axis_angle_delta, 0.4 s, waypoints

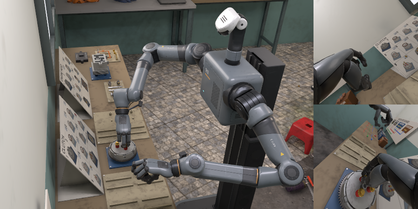R 513 -25 94, 0 5 -100, 17 98 5, 4, tips 16 38 123, 24 56 125, 6 61 125, -13 41 60. L 528 307 198, 64 -12 -75, -74 14 -66, 13, tips 17 -26 108, 26 -67 110, 6 -44 75, -13 -40 67. Base. Camera 731 1221 1154, -23 -80 -55, -97 25 4

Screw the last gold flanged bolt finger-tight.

right position: -0.2 0.4 -0.1; rotation: 0.01 0.01 -1.00 39.4; gripper: 0.0; thumb: 0.3 1.8 -0.7; index: -0.1 -1.0 -0.4; middle: 0.0 -1.2 -0.5; ring: 0.0 0.1 -0.3
left position: 0.0 0.0 0.0; thumb: 0.0 0.0 0.0; index: 0.0 0.0 0.0; middle: 0.0 0.0 0.0; ring: 0.0 0.0 -0.1
base: 0.0 0.0 0.0
